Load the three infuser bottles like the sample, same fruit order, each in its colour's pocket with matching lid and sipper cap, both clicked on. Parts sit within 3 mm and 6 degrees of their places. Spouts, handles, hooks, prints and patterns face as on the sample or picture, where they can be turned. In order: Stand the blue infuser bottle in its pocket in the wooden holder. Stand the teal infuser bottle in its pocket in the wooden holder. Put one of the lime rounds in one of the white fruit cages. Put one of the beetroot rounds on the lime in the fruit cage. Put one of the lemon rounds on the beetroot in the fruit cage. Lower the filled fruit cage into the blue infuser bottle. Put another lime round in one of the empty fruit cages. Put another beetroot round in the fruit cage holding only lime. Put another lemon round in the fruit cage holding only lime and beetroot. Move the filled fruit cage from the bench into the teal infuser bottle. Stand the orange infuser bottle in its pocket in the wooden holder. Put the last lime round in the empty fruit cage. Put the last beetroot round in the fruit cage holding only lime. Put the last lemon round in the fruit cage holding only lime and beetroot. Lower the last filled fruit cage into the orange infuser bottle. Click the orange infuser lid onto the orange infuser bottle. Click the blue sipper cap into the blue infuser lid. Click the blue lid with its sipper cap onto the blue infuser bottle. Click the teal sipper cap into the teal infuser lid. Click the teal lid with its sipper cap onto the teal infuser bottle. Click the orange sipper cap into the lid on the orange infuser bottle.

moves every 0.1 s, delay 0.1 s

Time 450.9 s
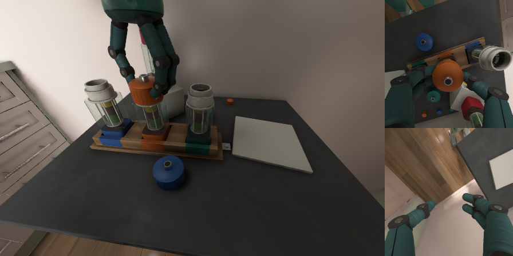C540 R616502267498600503424496564052t500465645i512534647m488534646e631447193 L480522305494600494412498547050t500533645i512467647m488466647e408462303 E520540

Lt500503500i500496500m500496500
Lt500507500i500494500m500494500
Lm500496500
Lt500504500
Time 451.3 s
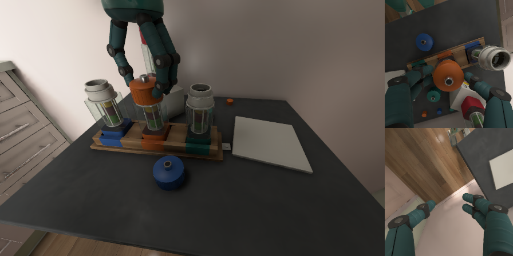C540 R616502267498600503424496564052t500465645i512534647m488534646e631447193 L480522305494600494412498547061t500539645i512462647m488461647e408462303 E520540

hold
L500497500
L500491500
L498480500
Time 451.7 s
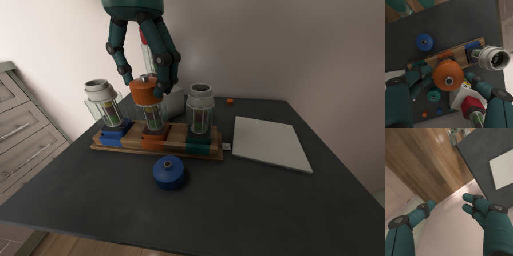C540 R616502267498600503424496564052t500465645i512534647m488534646e631447193 L480521305494600494412498547064t500541645i512460647m488460647e408461303 E520540

L496469501
L485469506
L470476512
L465483513e471485483
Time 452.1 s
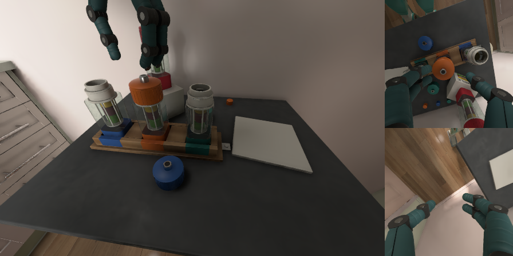C540 R616502267497600503424496564052t500465645i512534647m488534646e630447193 L475509307494600494412498548064t500541645i512460647m488460647e405456301 E520540

L471487511
L481490508
L489494504
L494497502
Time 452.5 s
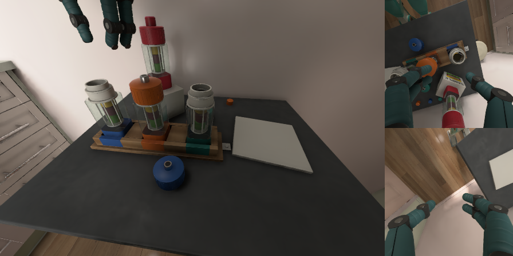C540 R616502267498600503424496564052t500465645i512534647m488534646e631447193 L464504311494600494412498548065t500541645i512460647m488460647e396451295 E520540

L498499501
hold
hold
B500500501
B501500508
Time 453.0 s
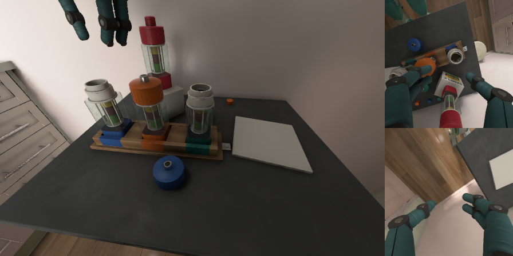C540 R616502267498600503424496564052t500465645i512534647m488534646e631447193 L463503311494600494412498548065t500541645i512460647m488460647e394451294 E520540

B502501520
B502502533
B503503545
B504503555
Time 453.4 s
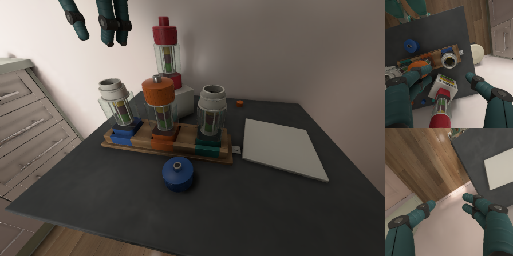C539 R615502272497600503423496564052t500465645i512534647m488534646e630447195 L461503315494600494412498547065t500541645i512460647m488460647e395451299 E520540

B504503564
B505503570
B505504574
B505504575
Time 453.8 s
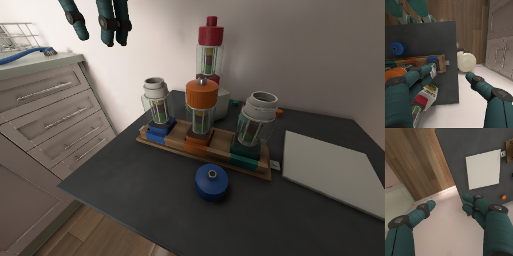C540 R612503273497600503423496563052t500465645i512534647m488534646e628448194 L459504314494600494411498546065t500541645i512460647m488460647e393451299 E520540

B505504574
B505503571
B505503565
B504503557
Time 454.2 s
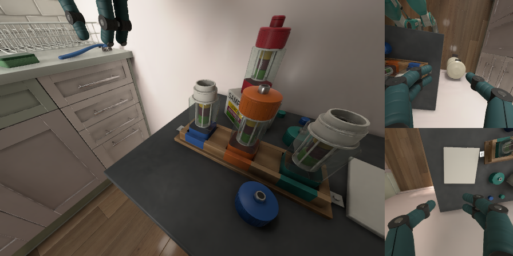C540 R613501271497600503422496563052t500465645i512534647m488534646e629446193 L459502311494600494411498546065t500541645i512460647m488460647e393449295 E520540

B503503547
B502502536
B502501523
B501500510
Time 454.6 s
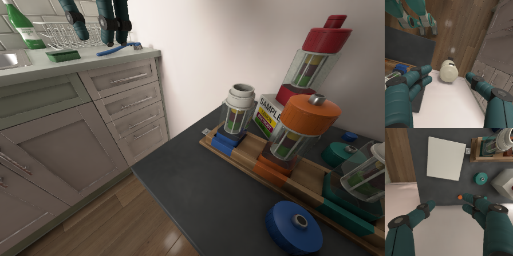C540 R613501268498600503424496565052t500465645i512534647m488534646e628446192 L460502312494600494412498548065t500541645i512460647m488460647e393449297 E520540

hold
hold
hold
hold
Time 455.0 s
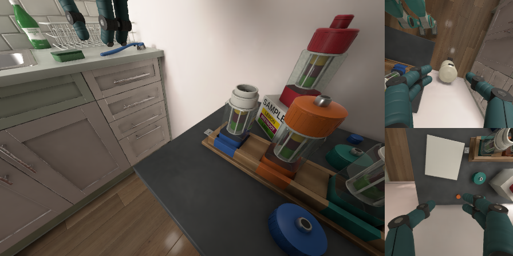C540 R612501265498600503424496565052t500465645i512534647m488534646e626446190 L459502311494600494413498549065t500541645i512460647m488460647e391449295 E520540

hold
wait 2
E493498
E471493
E438485
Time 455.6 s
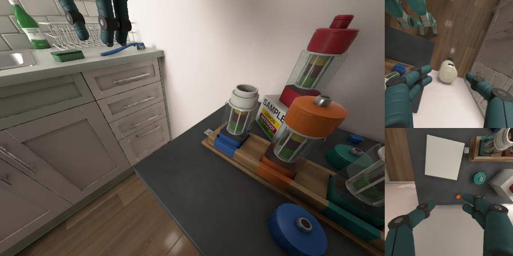C540 R612501265498600503424496565052t500465645i512534647m488534646e626446190 L459502311494600494413498549065t500541645i512460647m488460647e391449295 E520540

E406478
E384473
E379472
E393475
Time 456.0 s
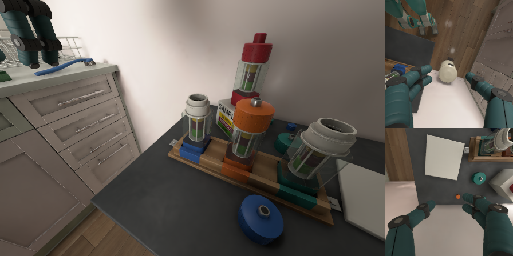C536 R598507298497600502410496542052t500465645i512534647m488534646e632451229 L439508300496600492403498523065t500541645i512460647m488460647e377455267 E500535

E424482
hold
hold
hold
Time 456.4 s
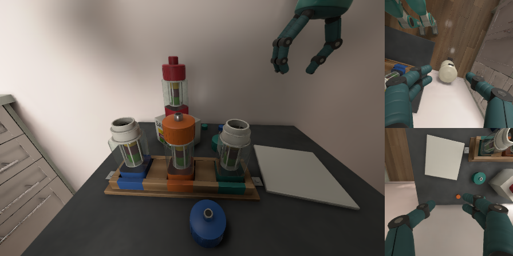C531 R564506331496600501400496501052t500465645i512534647m488534646e623451283 L418508267499600491402498480065t500541645i512460647m488460647e376455210 E479530

hold
hold
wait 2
R497504502500498500500t500508500i500492500m500492500
R493509505500496500500t500502500i500498500m500498500
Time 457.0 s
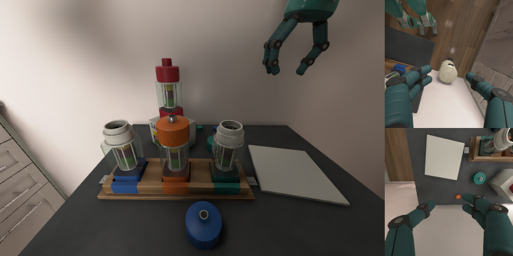C530 R560507333496600501400496497052t500465645i512534647m488534646e621452287 L417508264500600491403498477065t500541645i512460647m488460647e377455205 E478530

R487517509500493499500t500511498i500491498m500491498
R482524513500490499500t500504500i500495500m500495500
R476531516500487500500
R473535519501486499500t500502501i500497501m500497501
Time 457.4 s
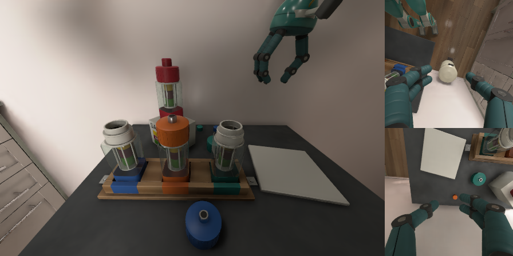C530 R555514337497600500401497487036t500474644i512526646m488527646e616456293 L417508264500600491403498477065t500541645i512460647m488460647e377455205 E478530

R471537520501485499500t500506499i500496499m500496499
R470536520501484499500t500517495i500487497m500487497
R470536521501484499500t500502500i500497500m500497500
R470535521500485499500t500508498i500492498m500492498
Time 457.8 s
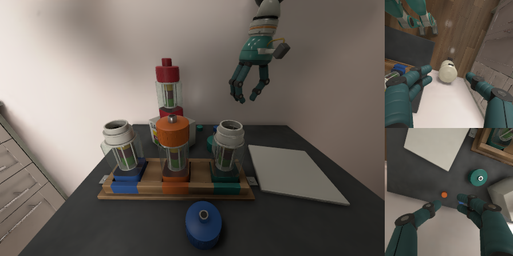C530 R543529345498600500406498465025t500480644i512521646m488521645e604466302 L417508264500600491403498477065t500541645i512460647m488460647e377455205 E478530

R472534519500485499500t500492503i500506502m500505502e465518513
R475533517501486499500i500505501
R481528513501489500500m500506502
R488522508501493500500t500496501
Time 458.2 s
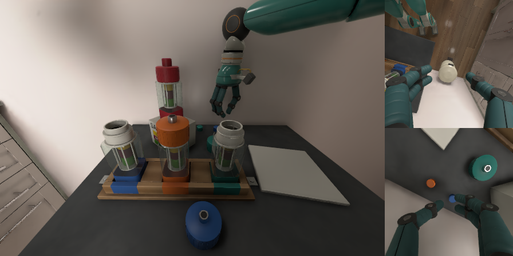C530 R531544354500600499417500444024t500480644i512520646m488520646e588475309 L417508264500600491403498477065t500541645i512460647m488460647e377455205 E478530

R495515504
R499510501
hold
hold
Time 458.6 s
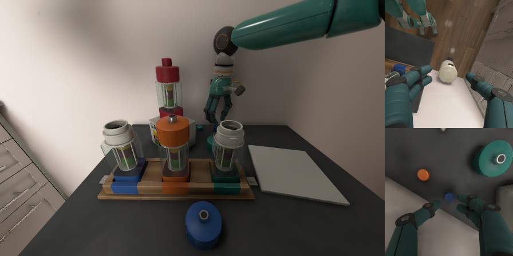C530 R528552356500600500421500439030t500476645i512523646m488522647e583480309 L417508264500600491403498477065t500541645i512460647m488460647e377455205 E478530

hold
R500500500
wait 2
R500504501500499500500
R500509501
R500513501
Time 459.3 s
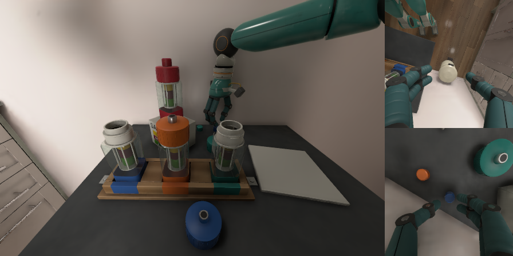C530 R527553357500600500421500439030t500476645i512523646m488523647e583480309 L417508264500600491403498477065t500541645i512460647m488460647e377455205 E478530

R500515501t500504500i500497500m500495500
R499512500t500505500i500496500
R500508500t500505500i500496500m500495500
R500504500t500505500i500496500m500494500
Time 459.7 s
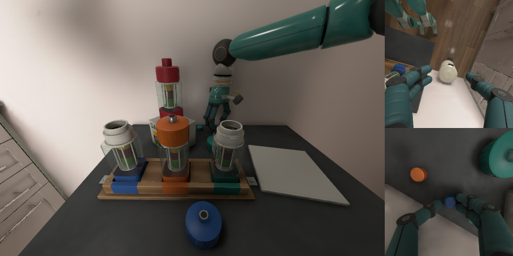C530 R527558357500600500421500439025t500479645i512521646m488520647e582483309 L417508264500600491403498477065t500541645i512460647m488460647e377455205 E478530

Rt500505500i500496500m500495500
R500500500t500505500i500496500m500494500
Rt500499500i500496500m500499499
Rt500503498i500498499m500497498
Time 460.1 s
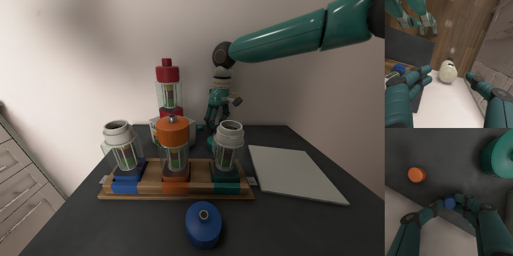C530 R527560357500600500421500439017t500483646i512517647m488516647e581484309 L417508264500600491403498477065t500541645i512460647m488460647e377455205 E478530

Rt500508497i500496498m500494497
Rt500513495i500494497m500491497
Ri500493498
R500498500t500510496
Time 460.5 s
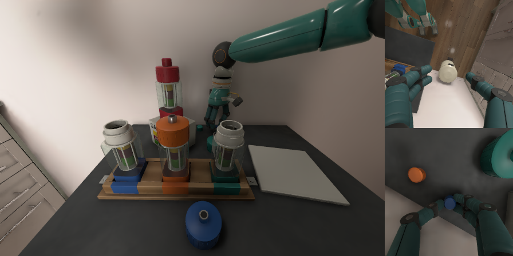C530 R527560357500600500421500439015t500484645i512517646m488515646e581484309 L417508264500600491403498477065t500541645i512460647m488460647e377455205 E478530

R500494499
R499487497i500492497
R498476493500501500500
R497465489
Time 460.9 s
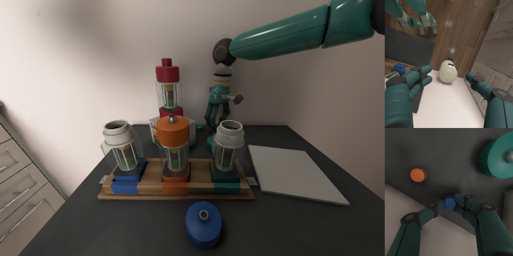C530 R527557356500600500421500439014t500484645i512517646m488514646e582482309 L417508264500600491403498477065t500541645i512460647m488460647e377455205 E478530

R497456486e511475500
R496453482499501500500e511473500
R494456473
R492464465499501500500
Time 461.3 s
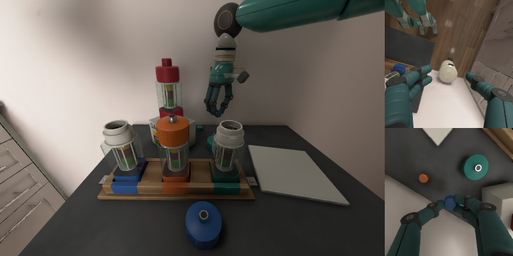C530 R526539350500600500420500440014t500484645i512516646m488514646e587473309 L417508264500600491403498477065t500541645i512460647m488460647e377455205 E478530

R490471458500502500500
R489479453
R488484450499501500500
R488486449
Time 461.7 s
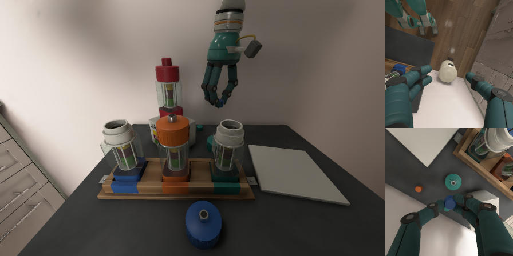C530 R522526332500600500419501442014t500484645i512516646m488514646e592466308 L417508264500600491403498477065t500541645i512460647m488460647e377455205 E478530

R489487449499501500500e497491500
R488487450
R488486450499501500500
R488489449499502500500
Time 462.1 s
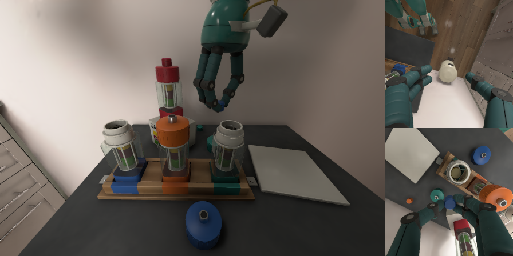C530 R516520310500600501418501442014t500484645i512516646m488514646e590463308 L417508264500600492403498477065t500541645i512460647m488460647e377455205 E478530

R488494449
R489504451499501500500
R490521458499501500500
R492537468499501501500
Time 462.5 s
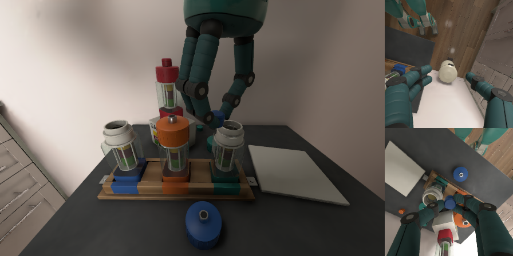C530 R511518288500600500417501444014t500484645i512516646m488514646e582462310 L417508264500600491403498477065t500541645i512460647m488460647e377455205 E478530

R495545478499501501500
R497545485e489528500
R498538489500501500500
R498529492
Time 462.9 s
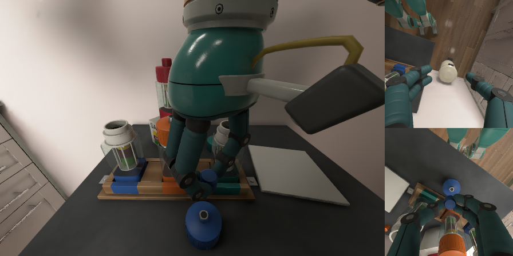C530 R509536278500600500416500445014t500484645i512516646m488514646e575474312 L417508264500600491403498477065t500541645i512460647m488460647e377455205 E478530

R498519496
R500511499
R500505500
hold
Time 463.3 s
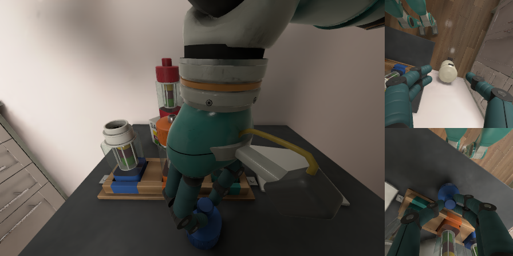C530 R508545276500600500416500446014t500484645i512516646m488514646e573480311 L417508264500600491403498477065t500541645i512460647m488460647e377455205 E478530

hold
hold
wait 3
R500503502
R500506504
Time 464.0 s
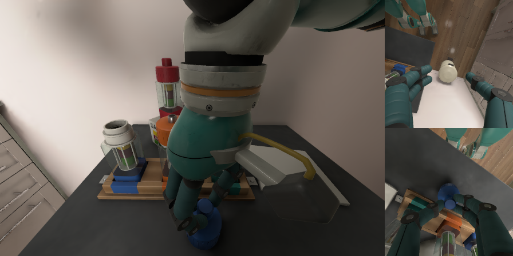C530 R508546276500600500416500446014t500484645i512516646m488514646e573481311 L417508264500600491403498477065t500541645i512460647m488460647e377455205 E478530

R501508503
R500509501
R500510500
R500508499
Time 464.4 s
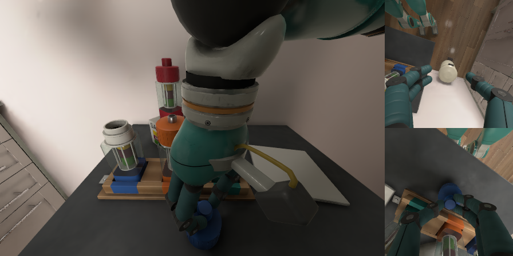C530 R508549277500600500416500446014t500484645i512516646m488514646e574482311 L417508264500600491403498477065t500541645i512460647m488460647e377455205 E478530

R500504500
hold
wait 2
R500501500t500505499i500496499m500496499
R500502500t500499500i500499500m500499500
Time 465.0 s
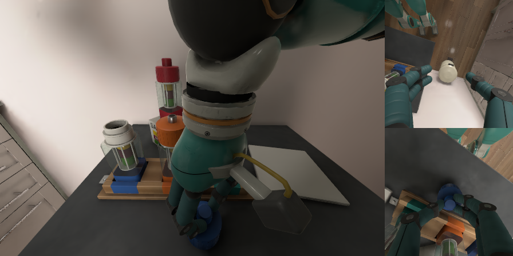C530 R508551277500600500416500446014t500484645i512516646m488514646e574484310 L417508264500600491403498477065t500541645i512460647m488460647e377455205 E478530

Rt500499500i500502500m500501500
Rt500498500i500503500m500503500
Rt500497500i500504500m500504500
Ri500504500m500504500
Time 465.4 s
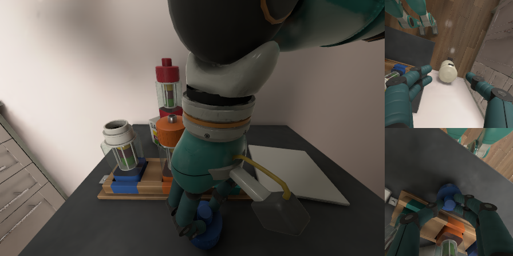C530 R508551277500600500416500446018t500482645i512518646m488516647e574484310 L417508264500600491403498477065t500541645i512460647m488460647e377455205 E478530

Rt500497500i500502500m500504500
R500499500
R500496500
R500493500t500505500i500496500m500495500
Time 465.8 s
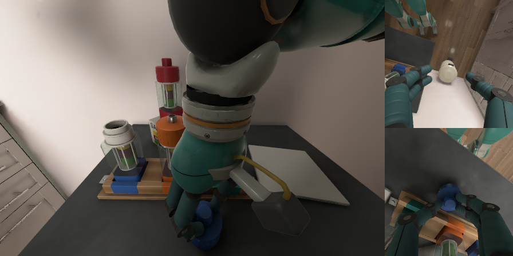C530 R508551277500600500416500446025t500479646i512521646m488520647e574484310 L417508264500600491403498477065t500541645i512460647m488460647e377455205 E478530

R501491500
R501491500t500505500i500496500
R500492500t500505500i500496500m500494500
R500494500t500505500i500496500m500494500
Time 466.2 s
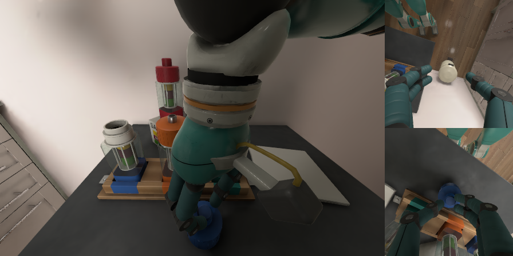C530 R509548277500600500416500446017t500483646i512518646m488516647e574482311 L417508264500600491403498477065t500541645i512460647m488460647e377455205 E478530

Rt500505500i500496500
R500501500t500505500i500495500m500494500
R500502500t500505500i500496500m500494500
R500504500t500505500i500495500m500494500
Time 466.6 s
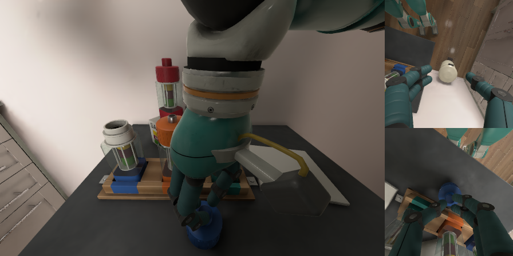C530 R509546277500600500416500446006t500489646i512513646m488510647e574481311 L417508264500600491403498477065t500541645i512460647m488460647e377455205 E478530

R500508500t500505500i500495500
R500510500i500495500
R501512500t500501500i500496501
R501514500i500498500
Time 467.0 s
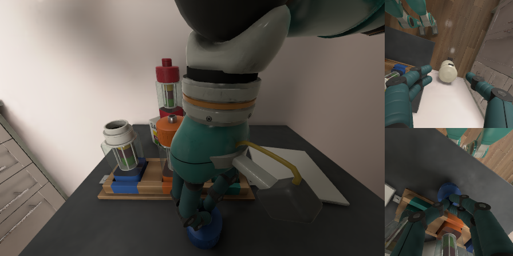C530 R508548277500600500416500446000t500493646i512509646m488505647e574482311 L417508263500600492403498477065t500541645i512460647m488460647e377455205 E478530

R502515500t500506498i500498499m500497499
Rt500508497i500497499m500496499
R502511500
R501505500t500506498
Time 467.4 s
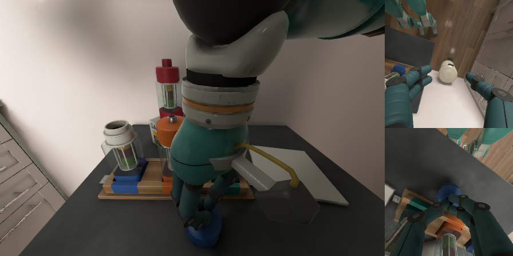C530 R508549277500600501416500446000t500493645i512506645m488502645e574483311 L417508264500600491403498477065t500541645i512460647m488460647e377456206 E478530

R501499500
R501496500t500503498i500502500m500501500
R500496500t500496500i500507501m500507501
R500497500t500487500i500513501m500515500
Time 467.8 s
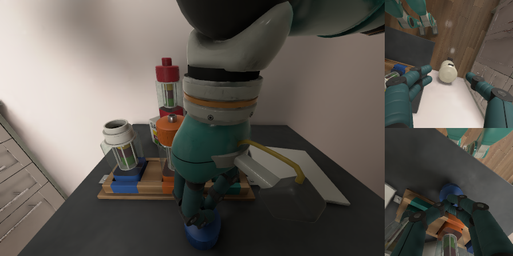C530 R509547277500600500416500446000t500495645i512505645m488503646e574482311 L417508264500600491403498477065t500541645i512460647m488460647e377455206 E478530

R500498500t500483501i500515502m500516501
Ri500511501m500514501
hold
R500501500
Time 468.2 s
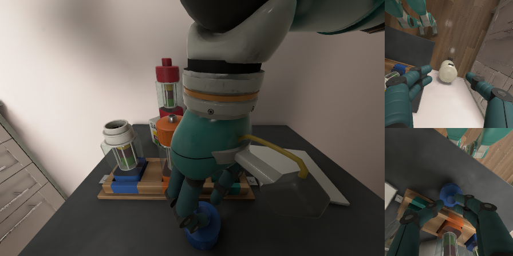C530 R509547277500600500416500446021t500480646i512519647m488517646e574481311 L417508264500600492403498477065t500541645i512460647m488460647e377455205 E478530

R500502500
R500504500
R500506500
R500509499
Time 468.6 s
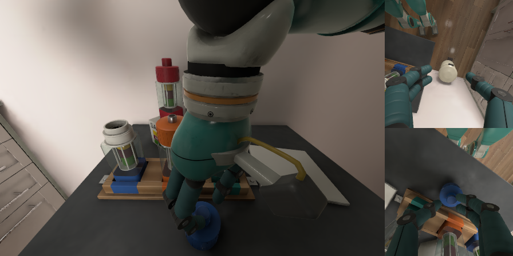C530 R509547277500600500416500446027t500477646i512521647m488521647e574482311 L417508264500600492403498477065t500541645i512460647m488460647e377455205 E478530

R500511499
R499510499t500506500i500495500m500494500
R499506500
R500503500t500506500i500495500
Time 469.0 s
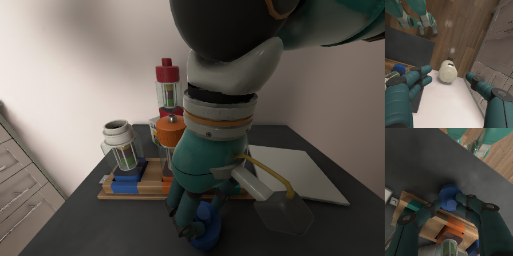C530 R508551276500600500416500446026t500478646i512521647m488521647e574484310 L417508264500600491403498477065t500541645i512460647m488460647e377455205 E478530

Rt500506500i500494500m500494500
Rt500502499i500499499m500498499
Rt500505498i500496498m500495498
R500500500t500509496i500493497m500493497
R500496500t500511495i500491497m500491496
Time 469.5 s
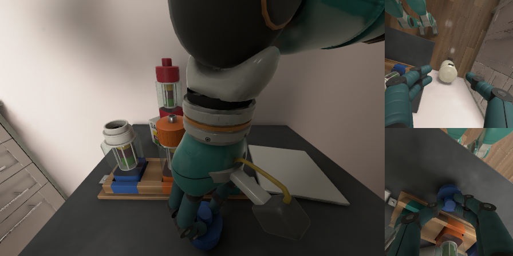C530 R508552276500600500416500446016t500483646i512517646m488516647e574485310 L417508264500600491403498477065t500541645i512460647m488460647e377455205 E478530

R500494500m500492497
R500495500m500492497
R500497500t500510496
hold
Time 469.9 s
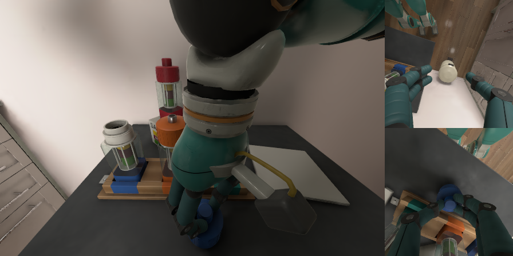C530 R508550276500600500416500446014t500484645i512516646m488515646e574484310 L417508264500600491403498477065t500541645i512460647m488460647e377455205 E478530

hold
hold
R498495500
R497488500
R493478500
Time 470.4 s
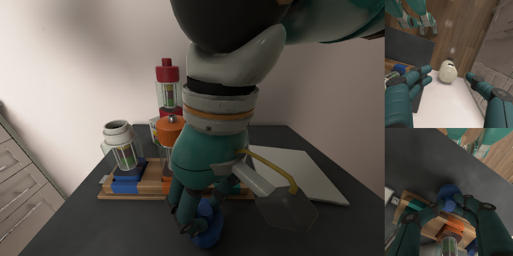C530 R508549276500600500416500446014t500484645i512516646m488515646e573483311 L417508264500600491403498477065t500541645i512460647m488460647e377455205 E478530

R489470500
R481463502
R475459503
R469461506
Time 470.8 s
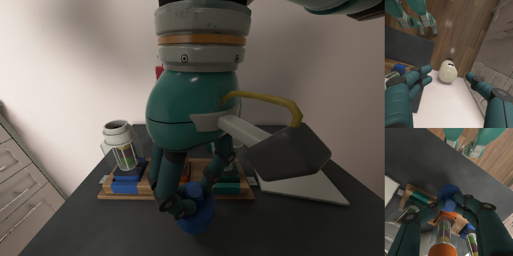C530 R503537277500600500416500446014t500484645i512516646m488515646e568476312 L417508264500600491403498477065t500541645i512460647m488460647e377455205 E478530

R466465509
R464468514
R464469519
R467470524
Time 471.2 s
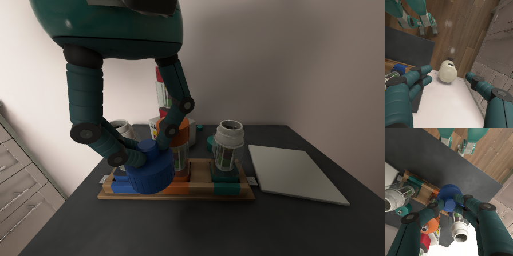C530 R489521281500600500416500446014t500484645i512516646m488515646e556467312 L417508264500600491403498477065t500541645i512460647m488460647e377455205 E478530

R470471528e481481496
R473475531e483483495
R477482532500501500500e485489496
R484497526e490498497
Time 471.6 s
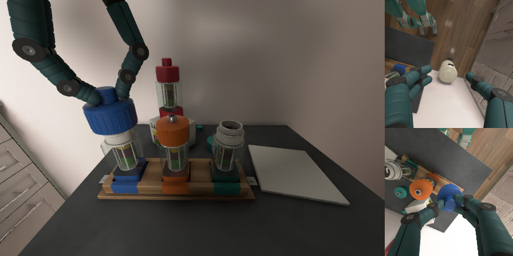C530 R475508292500600499416500446014t500484645i512516646m488515646e547459310 L417508264500600491403498477065t500541645i512460647m488460647e377455205 E478530

R491511518
R496511509
R500510503
R500505500
